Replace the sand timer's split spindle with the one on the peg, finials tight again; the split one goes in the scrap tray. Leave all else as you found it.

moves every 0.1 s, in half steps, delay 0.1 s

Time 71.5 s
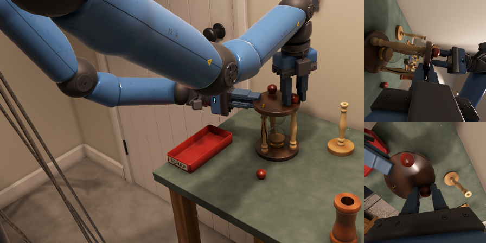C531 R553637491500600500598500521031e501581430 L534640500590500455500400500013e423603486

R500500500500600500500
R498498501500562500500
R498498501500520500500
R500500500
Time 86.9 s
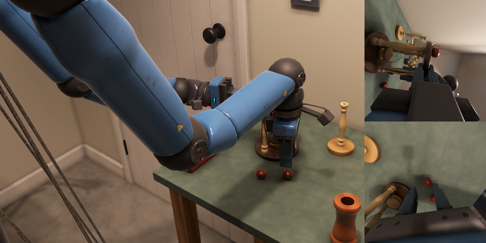C531 R544661465503600507463508408040e485602405 L534640500590500455500400500013e423603486

R502436509508536497500
R502436509509534498500
R501440512509534498500
R502444516508536497497
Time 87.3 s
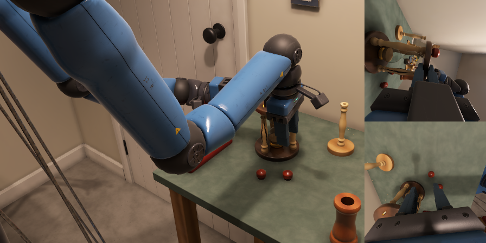C531 R545646467508599512439515422040e484603404 L534640500590500455500400500013e423603486

R502450523506536498500
R501458532507536500500
R500464550501534504500
R497470570493532510500
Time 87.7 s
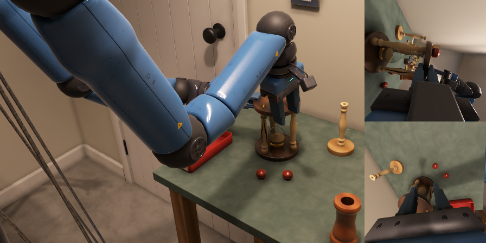C531 R545635472514598515420520443040e485601408 L534640500590500455500400500013e423603486

R495482588491532514500
R493494598491532514500
R494498599492532513500
R493498592494530512500
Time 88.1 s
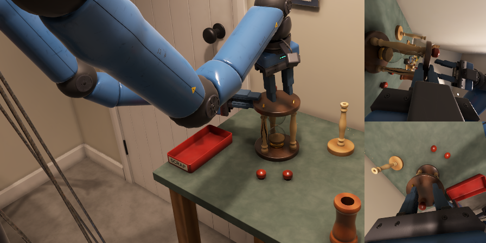C531 R544631490507600506407508464037e493590425 L534640500590500456500400500013e423603486

R496498568494522509500
R497498542496514505500
R499500518
hold
